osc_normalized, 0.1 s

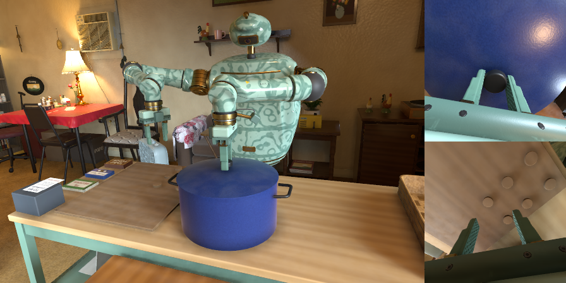R 407 -302 971, 0 0 -100, -84 54 0, 58. L 596 50 973, 1 0 -100, 100 9 1, 35. Base. Camera 1365 323 1282, -89 -36 -28, -36 93 -5

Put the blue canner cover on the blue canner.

[0.000, 0.000, 0.000, 0.000, 0.000, 0.000, -0.06, -0.003, 0.000, -0.010, 0.000, 0.000, 0.000, -0.20, 0.000, 0.000, 0.000]
